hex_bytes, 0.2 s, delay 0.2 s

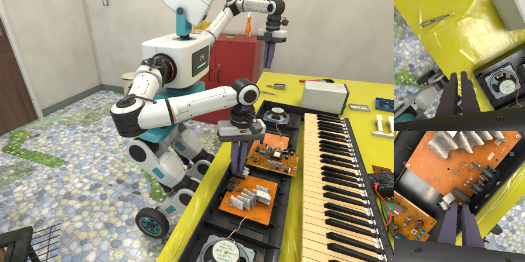R 126 480 594, 0 100 0, -99 1 -10, 9. L 353 309 1197, 0 100 0, 69 0 -72, 8. Base. Camera 516, 0 50 87, 100 0 0

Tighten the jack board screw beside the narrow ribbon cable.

7FA7FB81A7FD7FE771EC9800800800800800800EE7800800800
